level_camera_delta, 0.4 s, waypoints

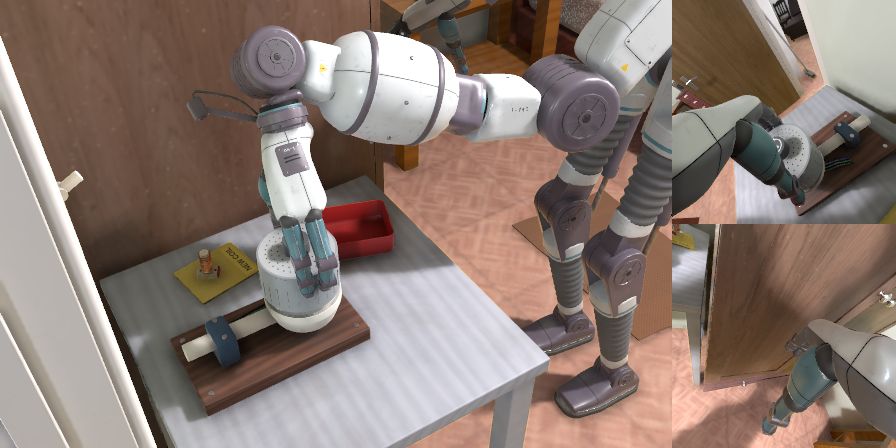R 131 775 1341, 0 100 1, -99 0 13, 119, tips 21 -14 152, 30 130 154, 6 130 155. L -95 705 749, -1 100 0, -37 -1 93, 106, tips 22 8 154, 30 -119 155, 5 -118 154. Base. Camera 1659, -4 66 75, 100 6 0

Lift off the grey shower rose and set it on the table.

R500500500500500500500t500500500i500500500 L501499502500477499485t500491502i499507501m500502500 B500500500
